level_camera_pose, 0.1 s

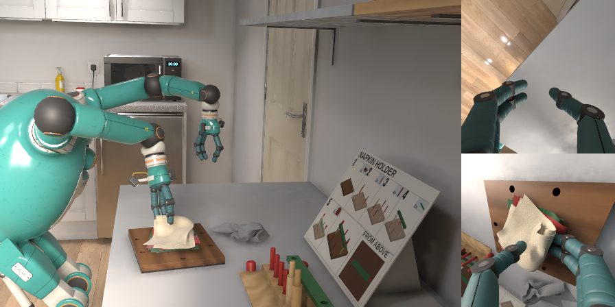R -160 488 1337, 22 92 -33, -40 39 83, 36, tips 0 -27 146, 12 26 147, -12 26 147. L -69 441 1895, 0 100 1, 77 1 -63, 34, tips 0 26 145, 12 -25 146, -12 -25 146. Base. Camera 559, 1 22 98, 100 -3 0
R460622584522592467460539583036t500500500i500500500m500500500 L483610724500600501577501437034t500500500i500500500m500500500 B500500500

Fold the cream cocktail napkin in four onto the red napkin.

R459622586519594471458534584036m500501500 L483610724500600501577501437035
